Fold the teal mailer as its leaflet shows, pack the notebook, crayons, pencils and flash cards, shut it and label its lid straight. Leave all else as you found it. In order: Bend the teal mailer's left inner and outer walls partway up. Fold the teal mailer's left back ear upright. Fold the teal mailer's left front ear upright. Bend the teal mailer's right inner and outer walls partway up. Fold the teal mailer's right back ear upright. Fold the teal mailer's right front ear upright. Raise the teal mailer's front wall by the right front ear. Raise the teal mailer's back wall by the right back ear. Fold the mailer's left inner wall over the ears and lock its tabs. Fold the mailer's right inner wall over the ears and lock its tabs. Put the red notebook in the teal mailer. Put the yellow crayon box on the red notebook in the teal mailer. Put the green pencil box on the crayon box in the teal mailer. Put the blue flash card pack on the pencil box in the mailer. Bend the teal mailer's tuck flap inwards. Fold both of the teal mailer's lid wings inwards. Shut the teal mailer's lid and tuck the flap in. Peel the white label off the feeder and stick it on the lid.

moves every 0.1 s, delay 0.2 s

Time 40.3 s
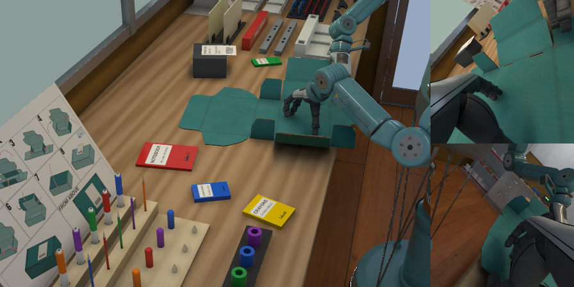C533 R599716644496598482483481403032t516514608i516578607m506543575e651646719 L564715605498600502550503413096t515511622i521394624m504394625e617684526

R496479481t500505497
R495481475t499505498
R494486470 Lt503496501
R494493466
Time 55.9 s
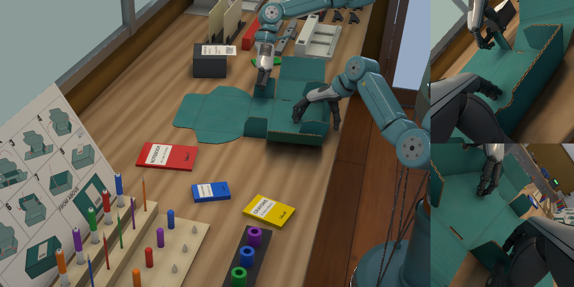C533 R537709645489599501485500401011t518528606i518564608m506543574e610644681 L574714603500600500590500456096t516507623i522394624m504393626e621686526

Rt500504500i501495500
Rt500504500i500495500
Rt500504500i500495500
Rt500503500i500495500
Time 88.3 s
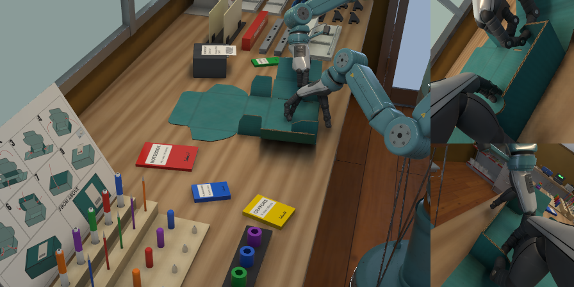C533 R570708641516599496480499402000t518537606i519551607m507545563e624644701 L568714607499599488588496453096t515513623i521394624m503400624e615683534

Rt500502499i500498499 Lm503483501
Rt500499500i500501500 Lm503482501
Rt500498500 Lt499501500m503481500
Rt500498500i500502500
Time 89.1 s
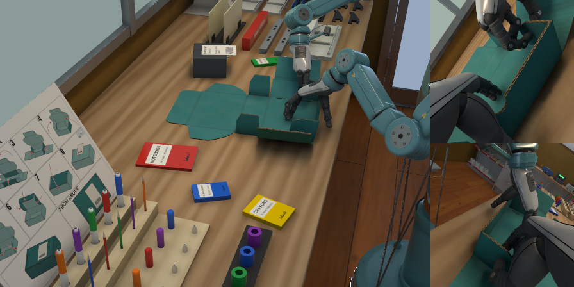C533 R571709641517599496480500402001t518534606i519554607m507545563e624645701 L569714607498599489588497453096t515513623i521394624m504392626e615683534

Rt499493500m500498508 Lt500499500m504488498
Rt499498499m499500510 Lm504489498
Rm499502510 Lt500501500
Rm499502509 Lm504490499
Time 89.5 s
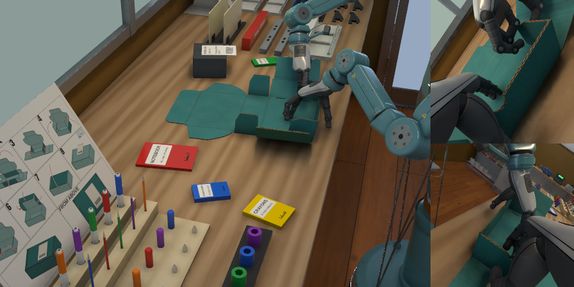C533 R570708641516599496480499402019t517522607i517570607m507542568e624644701 L569714606497599489588497453096t515512623i521394624m504391625e615683534

Rm500502509
Rm500502508 Lm503491499
R501506501
R502504501 Lm503492500
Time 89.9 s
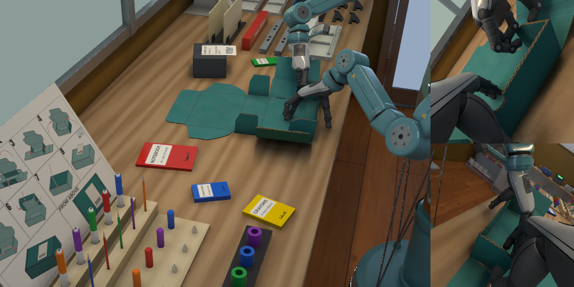C533 R570707641516599496480499402019t517522606i517570607m506543574e624644701 L569714606498599489588497453096t515512623i522394624m504391625e615683534

R502501501
R502497501m500501504
R500493501 Lm503493500
R499489501m500501503 Lm503493501
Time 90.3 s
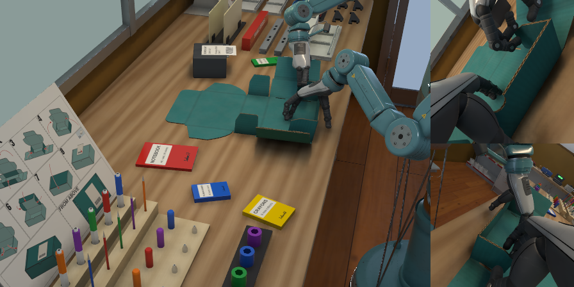C533 R571706642516599496480499402020t517522606i517571607m506544578e624644702 L569714606498599489588497453096t515512623i522394624m504391624e615684534

R498486500m500499497 Lm503494501
R497488501m500499495
R497493501m500499495 Lm503495501
Lt500499500
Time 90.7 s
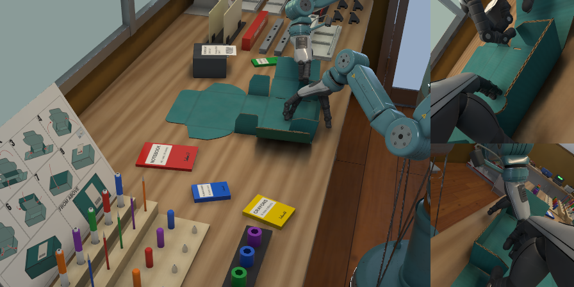C533 R571700641516599496480500402020t517522606i517571607m506545579e624642703 L569714606497599489588497453096t515513623i522394624m504391625e615684534

Rm500499499 Lm503495501
hold
Rm500500499 Lm503496501
hold
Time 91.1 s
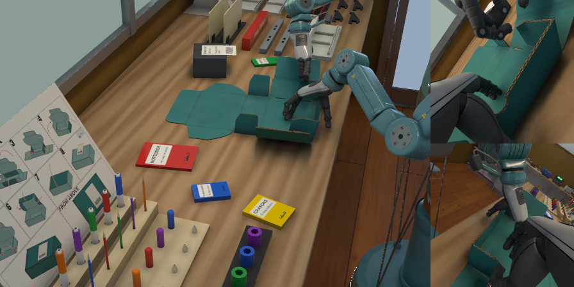C533 R571699642517599496480500402020t517522606i517571607m506544575e624641703 L568714607497599489588497453096t515512623i522394624m504392625e615684534

hold
Lt500499500m503497501
Lt500498500
Lt500498500
Lt500497500m503498502
hold
hold
hold
Lm503499502
hold
hold
hold
Lm503499502
Lm503500502
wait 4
Lm503501502
hold
hold
hold
Lm502501502
Lt499499500
R494501502500500501500
R488501504501500503500
R477500506502500506500
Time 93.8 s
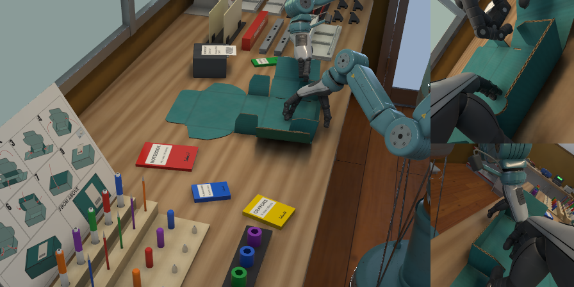C533 R571699642517599496480500402020t517522606i517571607m506544574e624641703 L568714607497599489588497453096t516508623i522394624m504393625e615683534

R465499510502501509500e490495492 Lm503502502
R457499513502501512500e488495489 Lm503502503
R453499514503501514500e488497487
R453500514503501514500e486500484
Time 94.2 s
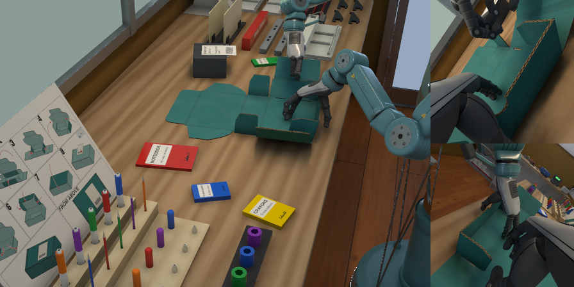C533 R562699644508600498480500402020t517522606i517571607m506544574e621640701 L568714607497599489588497453096t515508622i522394624m504393625e615684534

R454502513503501513500e486501482
R460507512503500511500e487503480 Lt500500501
R468514509502500508500e488505478 Lm503502502
R478520505
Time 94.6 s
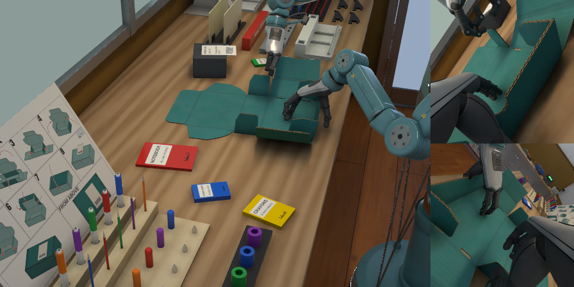C533 R542698650489599502479500402020t517522606i517571607m506544574e616639694 L568714607497599489588497453096t515508622i522394624m504393625e615684534

R485520502 Lt501499500
R491518499
R494514498
R496509498
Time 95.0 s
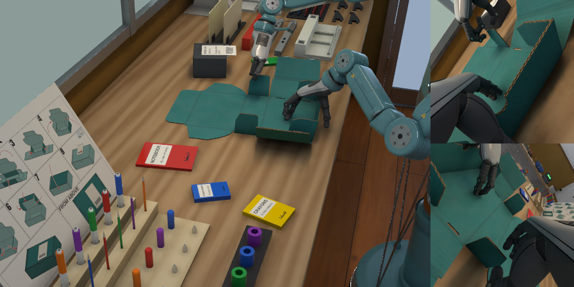C533 R532704652482598504479500402020t517522606i517571607m506544574e611642684 L568714607497599489588497453096t515508623i522394624m504393625e615683534

R497505499
hold
Lm503503503
hold
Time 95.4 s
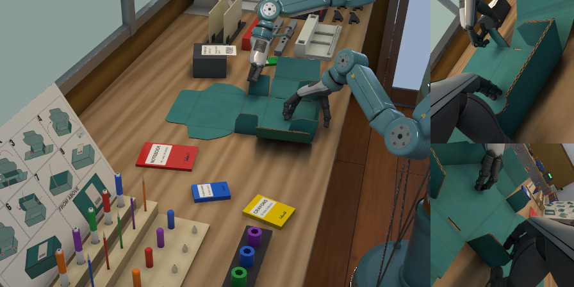C533 R531708652482598504479500402020t517522606i517571607m506544574e609644680 L568714607497599489588497453096t516508623i522394624m504393625e615683534

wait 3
Rt500503500i500497500
Rt501505500i500496500
Ri501496500
Ri501496500
Rt500502500i500496500 Lt499499500
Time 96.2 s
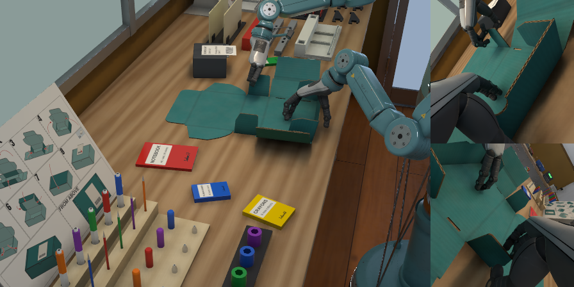C533 R531708652482598504479500402015t517526606i517568607m506544574e609643680 L568714607497599489588497453096t516508623i522394624m504393625e615683534

Rt500502500i500496500
Rt500502500i500496500
Rt500503500i500496500
Rt500503500i500496500
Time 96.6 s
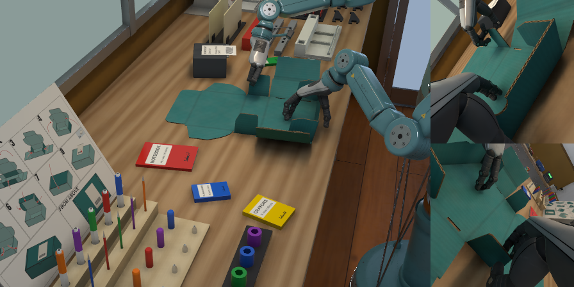C533 R531708652482598504479500402010t517529606i518564607m506544574e609643680 L568714607497599489588497453096t516508623i522394624m504393625e615683534

Rt500503500i500496500 Lm503503502
Rt500503500i500495500
Rt500503500i500495500
Rt500503500i500495500
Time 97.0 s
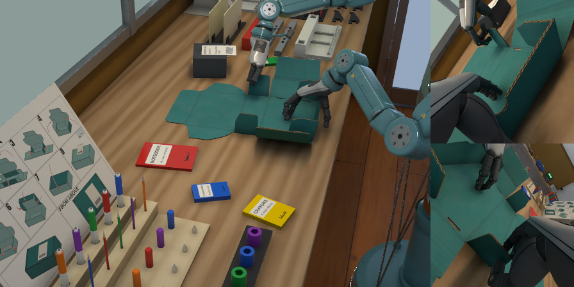C533 R531708652482598504479500402004t517532606i518559608m506544574e609643680 L568714607497599489588497453096t515508623i522394624m504393625e615683534

Rt501503500i501495500
Rt501503500i501495500
Rt500503500 Lt500500501
Rt500501500i500499500
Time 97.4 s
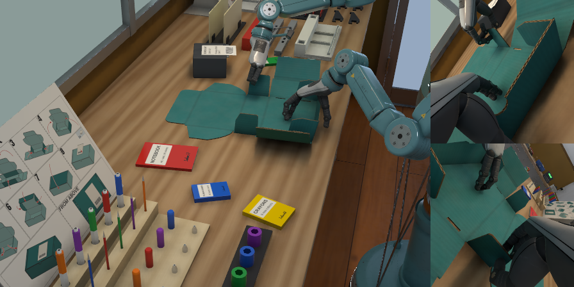C533 R531708652482598504479500402000t518535606i519554608m506544574e609643680 L568714607497599489588497453096t515508623i522394624m504393625e615683534

Rt501505496i501494496m500500499
Rt501512492i502488491m500500497
Rt502516490i503484488 Lt501498500
Rm500500497
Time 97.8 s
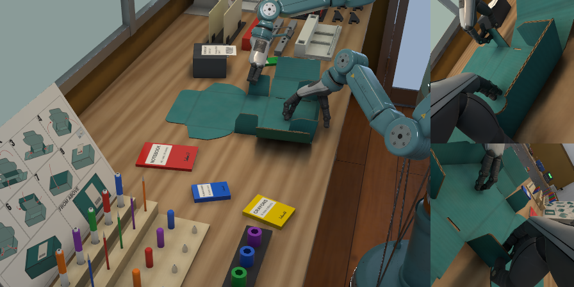C533 R531708651482598504479500402000t518537606i519552608m506544573e609643680 L568714607497599489588497453096t515509623i522394624m504393625e615683534

Rt502516490i503483488m500500497
Rm500500497 Lm502503503
Rm500500497
Rt502516490m500500497
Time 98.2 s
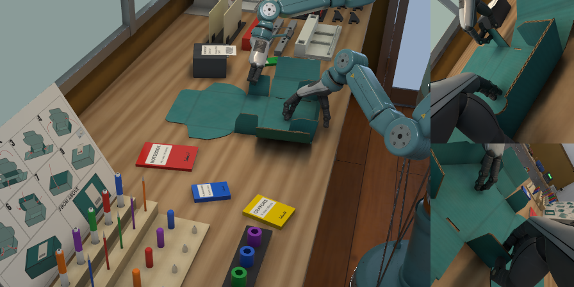C533 R531708651481598504479500402000t518538606i520552608m506544569e609644680 L568714607497599489588497453096t516507623i522394624m504393625e615683534

hold
R499501502m500500497
R500499502501501501500
R502497502 Lt499499501
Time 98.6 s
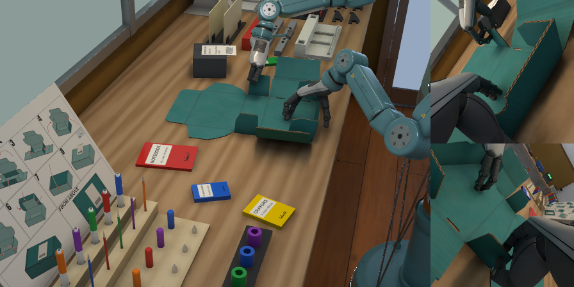C533 R531708651481598504479500402000t518538606i519551608m506544566e609644680 L568714607497599489588497453096t516508623i522394624m504393625e615683534

R505494500500500501500m500501498
R509492499500500502500
R514492498501501503500 Lt500499500
R518493496501501503500
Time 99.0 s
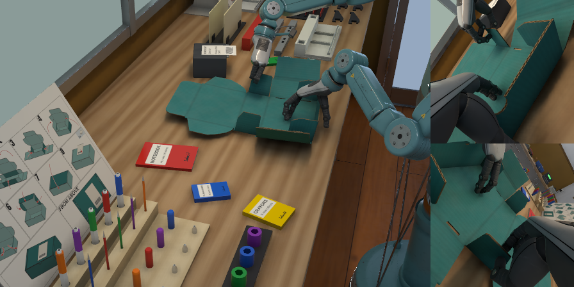C533 R533706650479598504479499402000t518538606i519552609m506545563e611643684 L568714607497599489588497453096t516508623i522394624m504394625e615683534

R521496494501500503500 L502518496
R522500493501500503500
R522504493500500502500e514497519
R519506494500499502500
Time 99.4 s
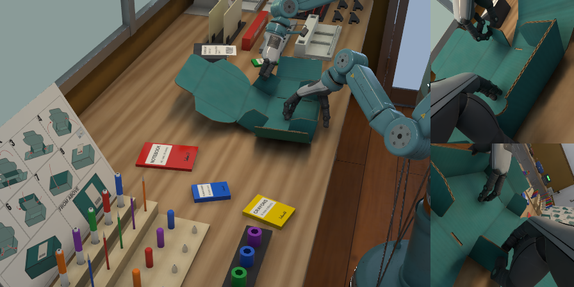C533 R540703649473596506478500402000t518538606i519551609m506545563e618643696 L568714607497599489588497452096t515508623i522394624m505394625e615683534

R516507496
R513507496500500500500
Lm501502503
R503506499
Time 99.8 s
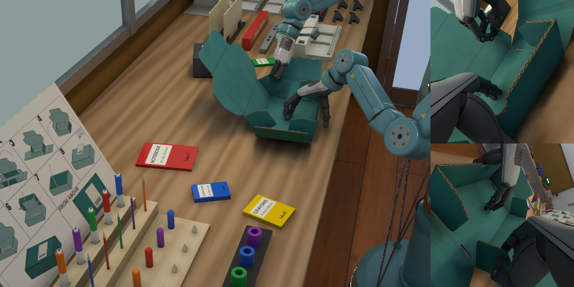C533 R547703647469595506478499402000t517538606i519552609m506545563e623642702 L568714607497599489588497452096t516507623i522394624m505394625e615684534

hold
hold
Rt502515491i504483486
hold
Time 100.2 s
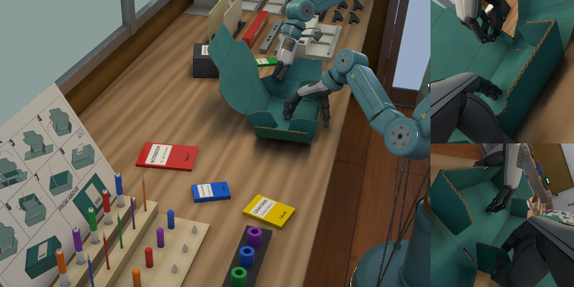C533 R548703646469595506478499402000t518538606i519551609m506545563e624642703 L568714607497599489588497452096t516507623i522394624m505393626e615684534

Lm501502502
hold
Lm500503502
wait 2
R502506500501500502500
R504507499502501505500 Lt501500500
R508509498503501509500
R512511497504501514500
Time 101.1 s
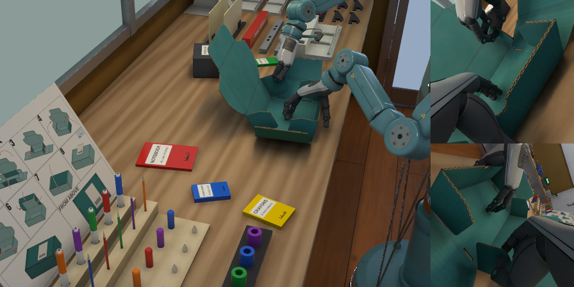C533 R548703646466594507478500403000t517538606i519551608m506545563e625642704 L568714607497599489588497452096t516507623i522394624m504393625e615684534

R515514496504501516500
R515516495504500516500
R512515496503500513500
R507512497502500510500
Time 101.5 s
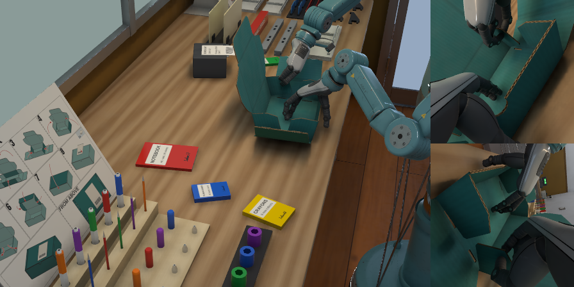C533 R552705645448584513476500403000t517538606i519551608m506545563e631643708 L568714607498599489588497452096t516508623i522394624m504393625e615684534

R503508499
R501506500501500502500 Lm501504503
R499504500 Lt500499500
hold
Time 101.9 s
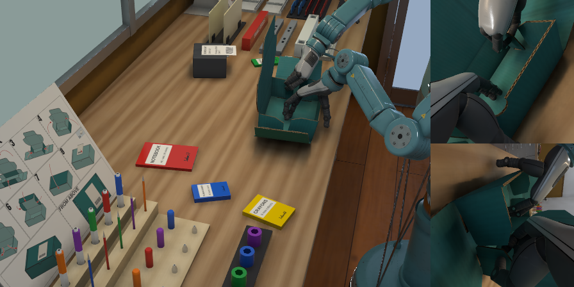C533 R555708644437577515476500403000t518537606i519551608m506545563e637650709 L568714607498599489588497452096t516508623i522394624m504393625e615684534

Lt499499500m502505503
hold
Lt499499500
hold
hold
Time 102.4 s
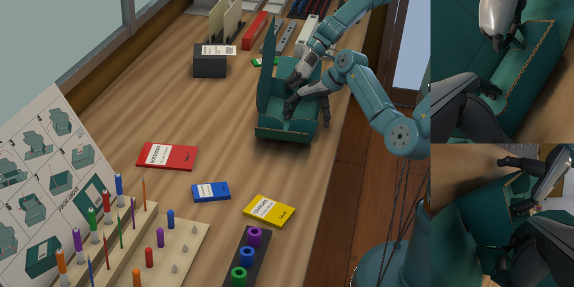C533 R555708644437576516476500403000t518537606i519551608m506545563e637651709 L568714607497599489588497452096t516508623i522394624m504392625e615684534

Lm501506503
hold
R500504499500499501500
R500504499501499504500
